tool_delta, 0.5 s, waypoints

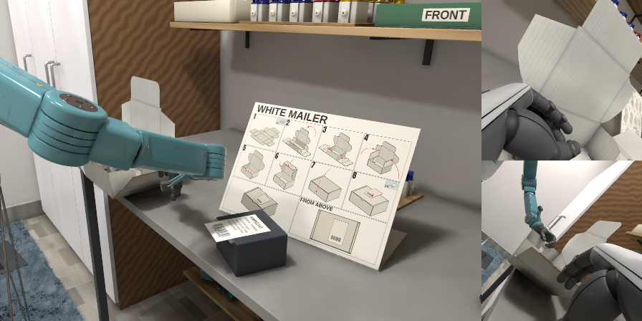R -171 381 898, -27 86 44, -45 -51 73, 60, tips 15 10 125, 21 84 126, 4 84 125. L -409 388 1177, 64 20 -74, -77 11 -63, 9, tips 18 -35 124, 21 -62 126, 5 -56 123. Base. Camera 1269, 1 33 94, 100 -2 0

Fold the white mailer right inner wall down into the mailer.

R498492515501500500499t500501500i500500500m500500500 L488500499500500497506t497502500i500500500m499494502 B500500500
